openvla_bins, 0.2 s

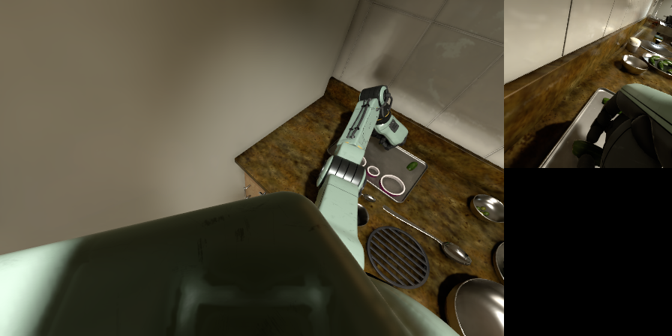R 555 -114 831, 19 29 94, 77 54 -33, 8, tips 22 36 129, 24 74 131, 8 52 80, -13 48 72. Base. Head 76 58. Camera 1526, 0 -53 -85

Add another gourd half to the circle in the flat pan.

118 116 107 127 126 119 0 129 129 128 128 127 128 128 128 126 128 128 127 128 128 128 128 128
